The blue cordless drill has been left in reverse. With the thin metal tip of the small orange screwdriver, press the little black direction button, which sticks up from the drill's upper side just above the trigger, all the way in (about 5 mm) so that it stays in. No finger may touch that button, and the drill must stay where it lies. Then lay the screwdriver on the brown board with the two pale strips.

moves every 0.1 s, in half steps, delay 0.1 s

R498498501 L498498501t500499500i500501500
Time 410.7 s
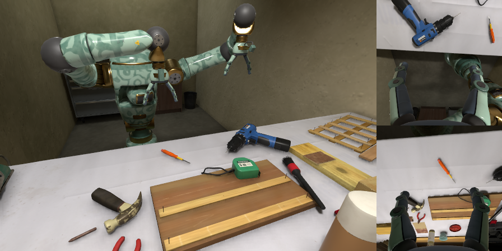C525 R481544389500600500595500532083t500451596i500549597e419510379 L546526418500600500405500468083t500550596i500451597e546512474

R482498497 L492502500500506500500t500490500i500512500
R460496489 L484508498502514501500t500488500
R437492480 L475516493502522501500t500489500i500511500e504508487
R418490475 L470522489504530501500t500492499i500510499e507516483
R406490472 L467526491504534499500t500494500i500511500
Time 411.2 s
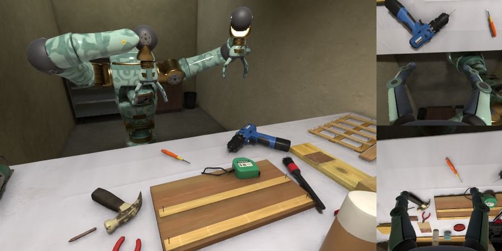C525 R471543386500600500595500532083t500450596i500549597e411510377 L542529417500600501402500480063t500537597i500463597e547513473

R401490468 L465526490504536499500t500495500i500511500
R401490468 L463526490504536501500t500495500i500512500
R400490470e408512516 L466526488504536501500t500494500i500511500
R402490471e413514521 L466526488504536499500t500493500i500505500
R405490469e419506529 L465526490504536499500t500492500i500504500
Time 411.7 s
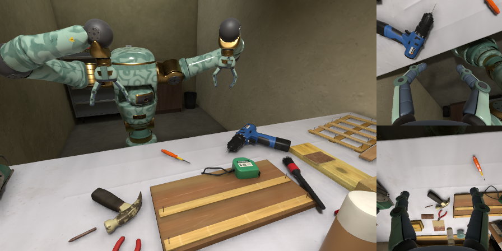C525 R444540377500600500595500532083t500450596i500549597e385514378 L533537413501600506401500515039t500529596i500479597e547514470

R416492472e431500533 L465526490504536499500t500491500
R433492481 L466528488504536499500t500495500
R458494488 L466528488503536497500t500499500i500503500
L466526488503536497500t500495499i500509498
L468526489502536499500t500498500i500500499
